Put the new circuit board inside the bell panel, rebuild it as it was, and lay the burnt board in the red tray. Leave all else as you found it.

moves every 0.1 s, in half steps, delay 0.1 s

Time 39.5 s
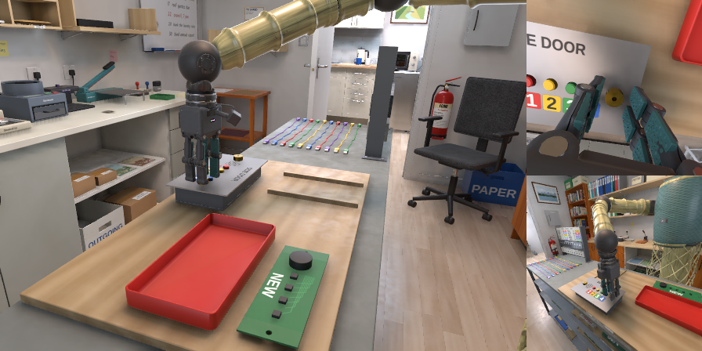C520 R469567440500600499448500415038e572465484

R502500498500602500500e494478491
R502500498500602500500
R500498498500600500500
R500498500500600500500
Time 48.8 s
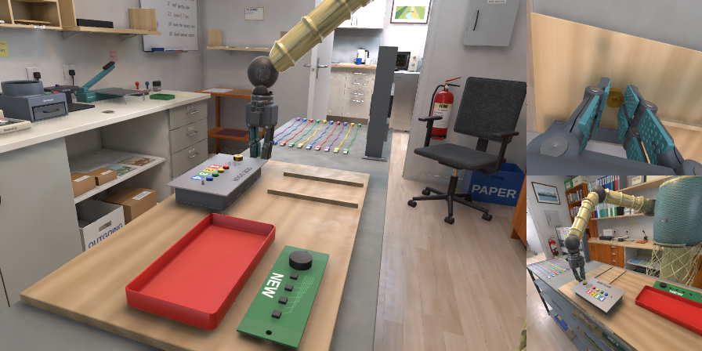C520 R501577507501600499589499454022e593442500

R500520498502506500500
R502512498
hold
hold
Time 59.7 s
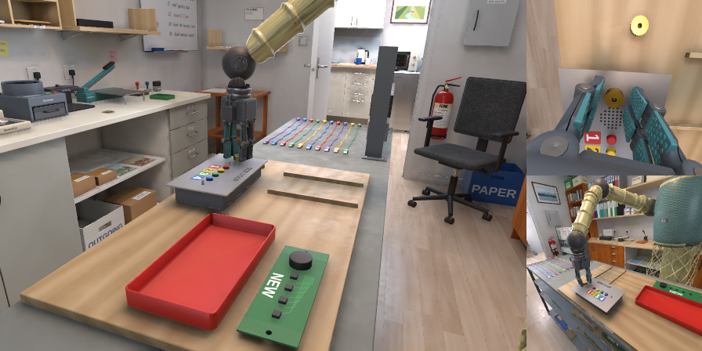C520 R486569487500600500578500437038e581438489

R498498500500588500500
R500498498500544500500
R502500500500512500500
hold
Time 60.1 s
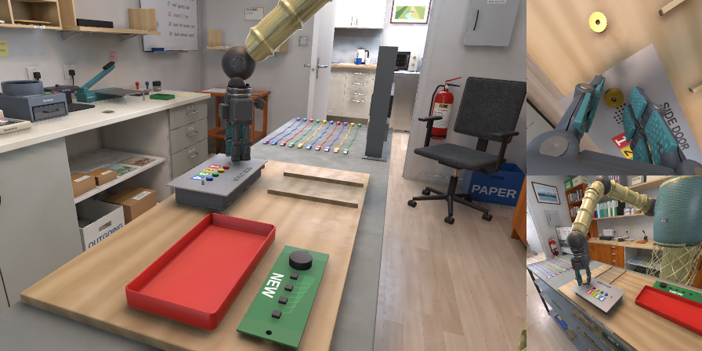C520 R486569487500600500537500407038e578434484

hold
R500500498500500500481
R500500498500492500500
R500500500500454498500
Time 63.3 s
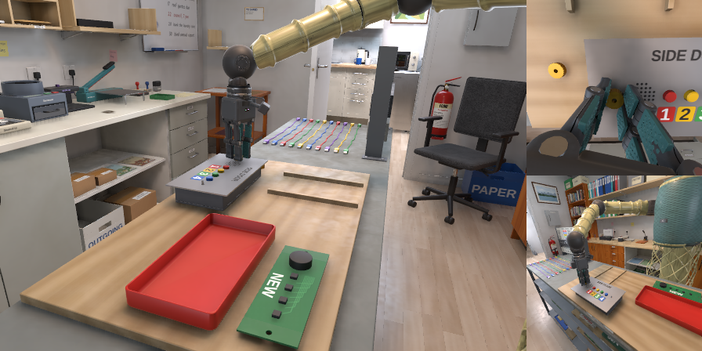C520 R486569487500600499448499415021e595465505

R500500498500448500500
hold
hold
R500500498500500500517
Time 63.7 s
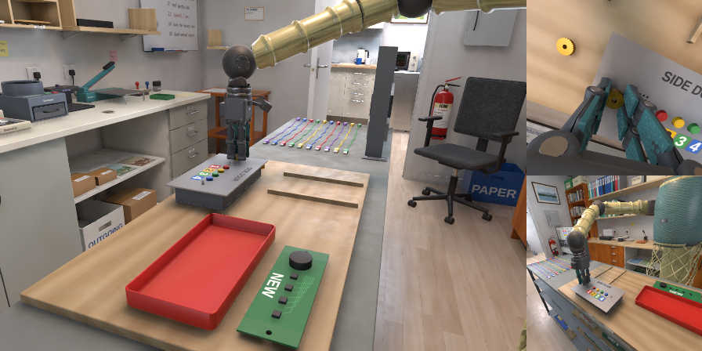C520 R486569487500600499478499403021e596466506

hold
R500498500
R500498502
R500498502500502500500
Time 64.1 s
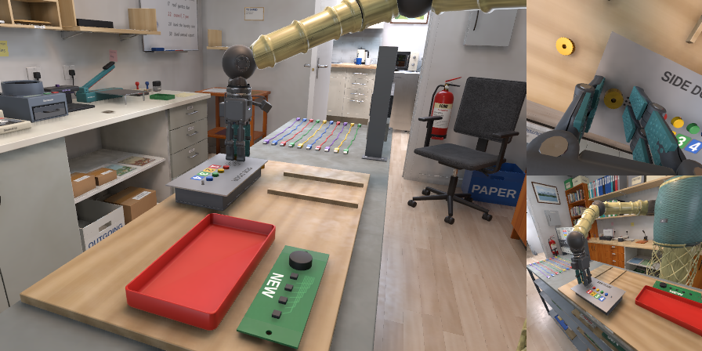C520 R486569487500600499478499402038e596466506

R500500500500532500500
R500500500500572500500
R500500498500596500500
R500498498500602500500
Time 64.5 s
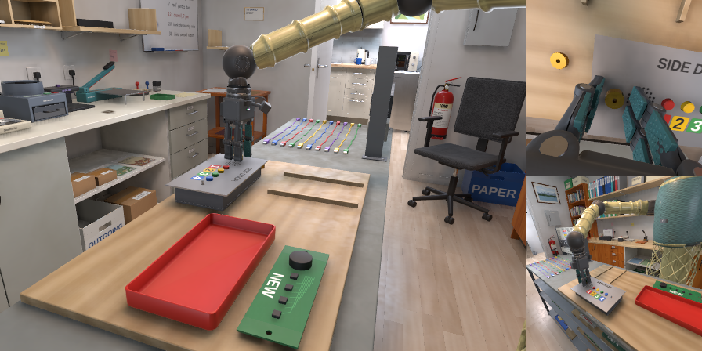C520 R486569487500600499445499416038e595465505

R500500498500602498500
R502500500500604498500
R500500500500604500500
R500498500500602502500
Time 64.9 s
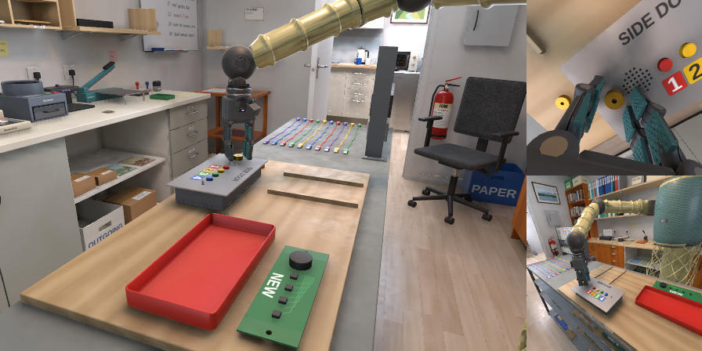C520 R486569487500600500402500478038e594463504

R500498500500602500500
R500500500500604500500e492476491
R500500500500604500500
R500498498500602500500
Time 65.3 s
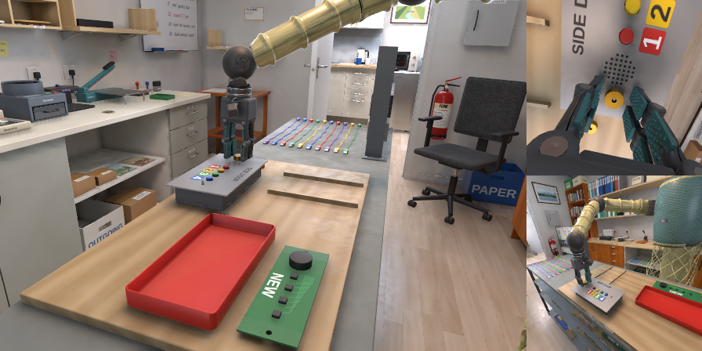C520 R486569487500600500415500553038e593459503

R500498498500602500500
R500500498500602500500
R500500500500604500500
R500498500500604500500
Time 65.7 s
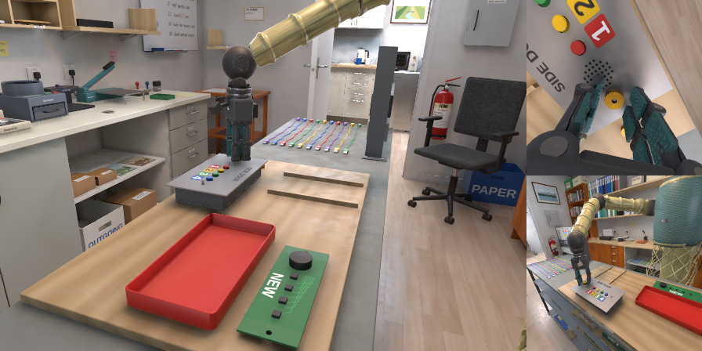C520 R486569487500600500475500597038e591455501

R500498500500602500500
R500500498500604500500
R500500500500606500500
R500498500500608500500
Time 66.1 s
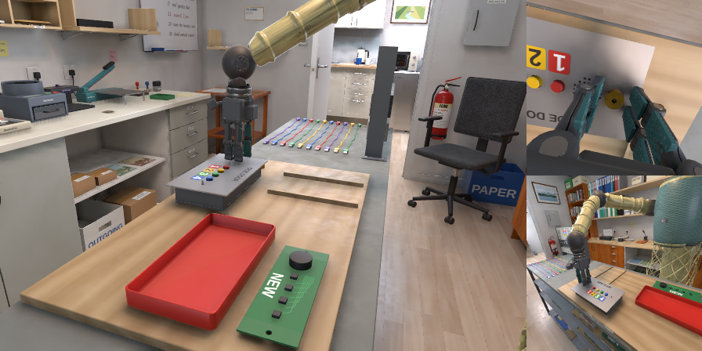C520 R486569487500600500550500586038e589451499

R502500500500608500500e484470481
R502500498500608500500
R500498498500608500500
R500500500500608500500
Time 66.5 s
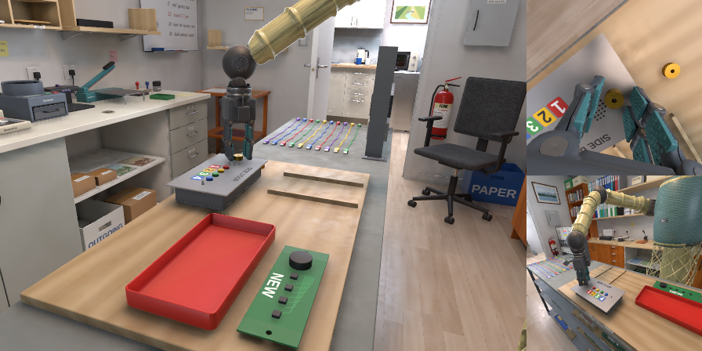C520 R486569487500600500597500523038e586445495

R498498500500608500500
R500498500500608500500
R500500498500606500500
R500498498500606500500e477468466
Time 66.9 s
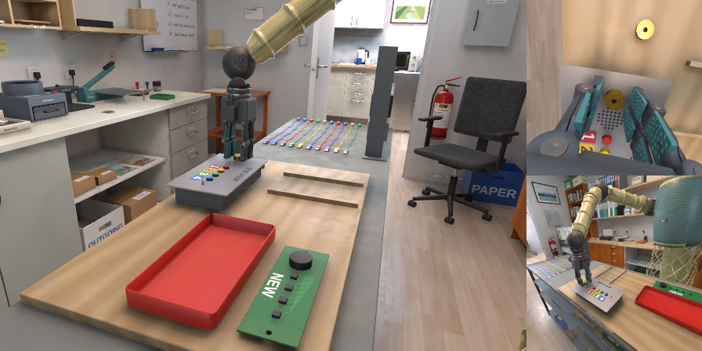C520 R486569487500600500584500445038e582440491

R500498500500604498500
R500498500500568500500
R500500500500526500500
hold
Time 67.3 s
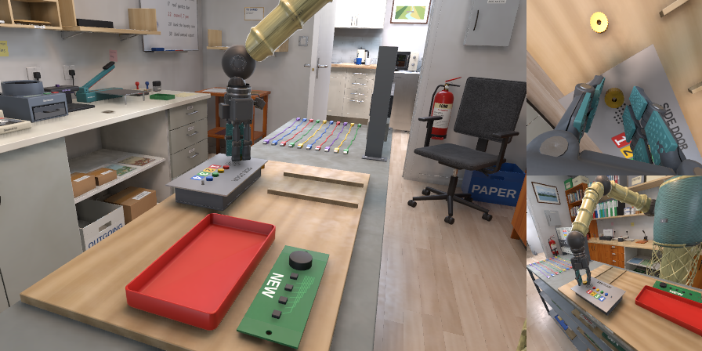C520 R486569487500600499538500407038e578435485

hold
R500500498502498500480
R500498498502492500500
R500498500500456500500
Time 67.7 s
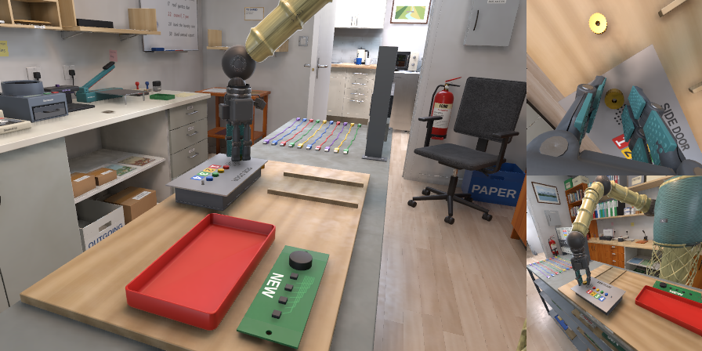C520 R486569487500600500538500408026e578435484

R500500500500414500500
R500500500500394500500
R500500500500392500495
R500500500500392500500
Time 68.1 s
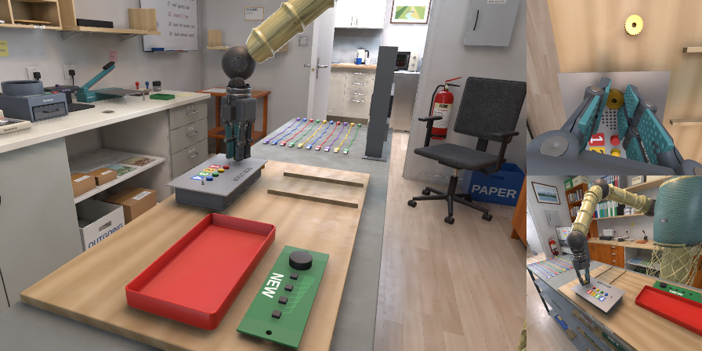C520 R486569487500600500585500447021e581438489

R500500500500392500500
R500500500498392500500
R500500500498392500500
R500500500500392500500e514524518
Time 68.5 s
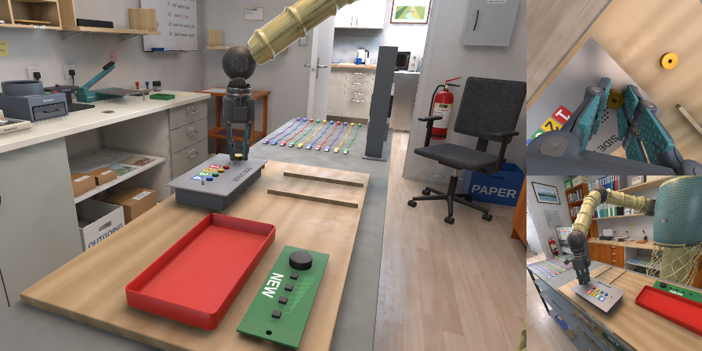C520 R486569487500600500597500525021e586445495

R500500500500392500500
R500500500500394500500
R500500500500396500500
R500500500500396500500
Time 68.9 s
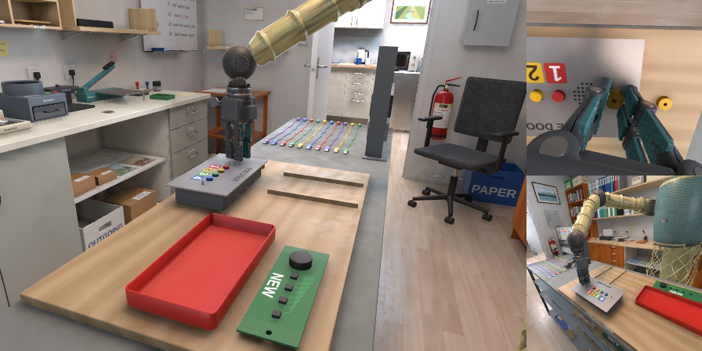C520 R486569487500600500550500587021e589450499

R500500500500396500500
R500500500500396500500
R500500500500398500500
R500500500500398500500
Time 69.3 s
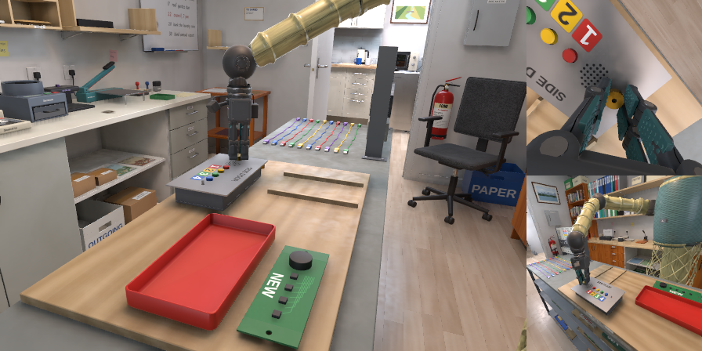C520 R486569487500600500474500597021e591455502

R500500500500398500500
R500500500500398500500
R500500500500396500500
R500500500500396500500
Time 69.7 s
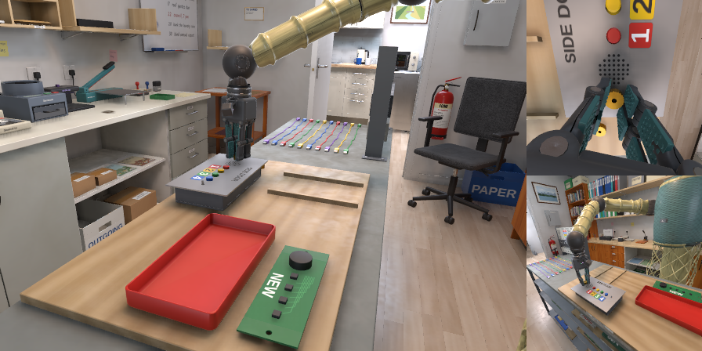C520 R486569487500600499415500552021e593459503

R500500500500396500500
R500500500500398500500
R500500500500396500500
R500500500500396500500
